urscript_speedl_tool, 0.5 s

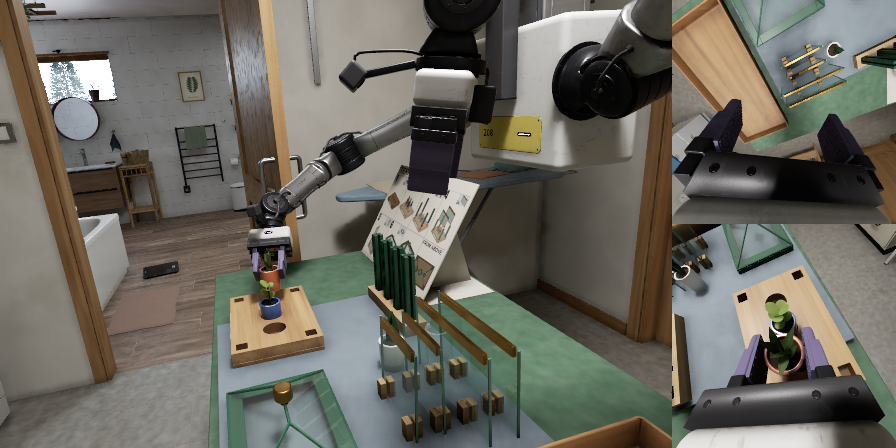R -175 328 855, 1 57 -82, -100 0 -1, 43. L 103 77 457, -15 99 4, 35 2 94, 94. Camera 450, -2 26 96, 100 9 0

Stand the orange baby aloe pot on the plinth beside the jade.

speedl(in_tool([-0.035, 0.017, 0.022, -0.04, -0.01, 0.02]), a=5) # right
rq_move(166) # right
speedl(in_tool([0.000, 0.000, 0.000, 0.00, 0.00, 0.00]), a=5) # left
rq_move(0) # left
